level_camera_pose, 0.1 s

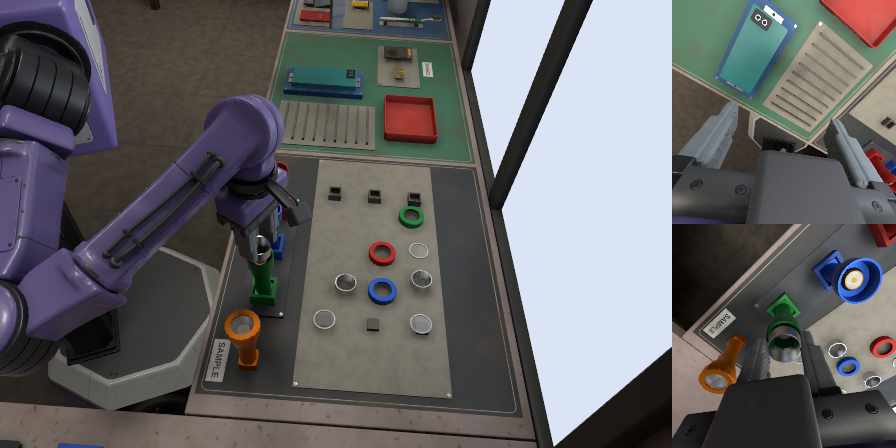R -90 577 462, 0 100 0, 54 0 84, 35. L 5 491 1020, 0 100 0, 35 0 -94, 94. Base. Camera 722, 3 75 66, 100 -4 0
R478644366500600500554500584035 L501623505500600500535500406094 B500500500

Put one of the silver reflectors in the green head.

R477647365500600500554500584033
